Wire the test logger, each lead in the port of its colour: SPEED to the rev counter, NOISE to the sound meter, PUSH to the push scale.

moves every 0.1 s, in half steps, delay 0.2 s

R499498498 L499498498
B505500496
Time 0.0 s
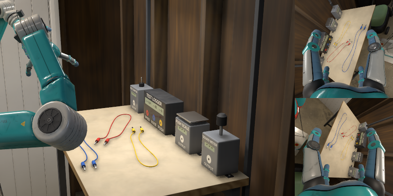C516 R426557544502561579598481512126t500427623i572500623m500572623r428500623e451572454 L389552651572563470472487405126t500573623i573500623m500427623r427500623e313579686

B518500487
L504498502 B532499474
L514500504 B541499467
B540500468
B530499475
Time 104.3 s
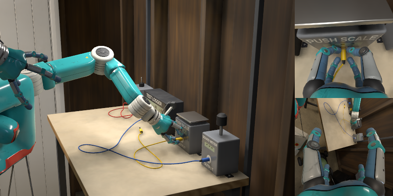C516 R425557503547561563587481454126t500427623i572500623m500572623r428500623e394572415 L529642617570567524568448448027t500519622i518500622m500479623r478500624e452570652

L496494500t500503501
L494494497i506500502
L491494496t500500501
Lt500498500i501500501
Li497500500
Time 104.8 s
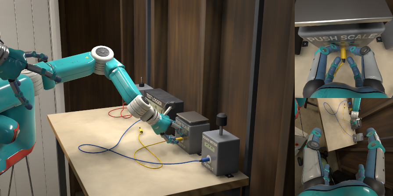C516 R426557503547561563587481454126t500427623i572500623m500572623r428500623e394572415 L528642617570567524568448448030t500523624i524500624m500479623r479500623e452570653

Li496500499
hold
L497494499i497500499m500501500
L491482496
L482466492t500503500i503500500m500497500r497500500
L473442492499494498500t500509500i509500500m500491500r491500500
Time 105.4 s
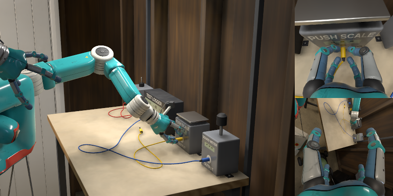C516 R426557503547561563587481454126t500427623i572500623m500572623r428500623e394572415 L528641617570567524568448448028t500521624i521500624m500479623r479500623e452570653

L468424493500488500500
L469426502500478500500
L470440512500468500500e498474492
L471456521501462502500e502476487
L469468527499462503500
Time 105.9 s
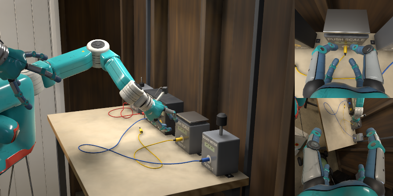C516 R426557503547561563587481454126t500427623i572500623m500572623r428500623e394572415 L520625616567567532573447457045t500529624i529500623m500471623r471500623e449564655

L468478532498462501500
L467484535500462500500
L466488538500462500500
L464492541498462501500
L462496547498462501500
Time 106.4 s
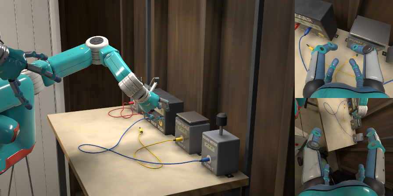C516 R426557503547561563587481454126t500427623i572500623m500572623r428500623e394572415 L511619624551568553584448486046t500530624i529500623m500471623r470500623e448560654

L461500549500462500500
L461506549500462500500
L459510549498462501500
L458512551498462501500
L457516554500462500500e485502518
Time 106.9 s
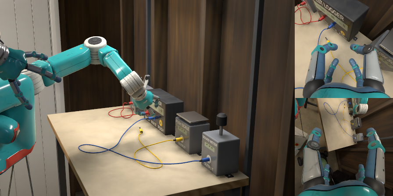C516 R426557503547561563587481454126t500427623i572500623m500572623r428500623e394572415 L500620637528569567584448518046t500530624i529500623m500471623r470500623e446560657

L460524555500462500500e487502514
L466530554498462501500e490510515
L478542558498462501500
L492554560498464501500
L507562553500474500500
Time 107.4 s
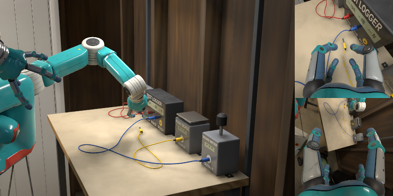C516 R426557503547561563587481454126t500427623i572500623m500572623r428500623e394572415 L489627652502570572572449548046t500530624i529500623m500471623r470500623e442562662

L519564546500484500500
L520550532
L514532517
L507514508
hold
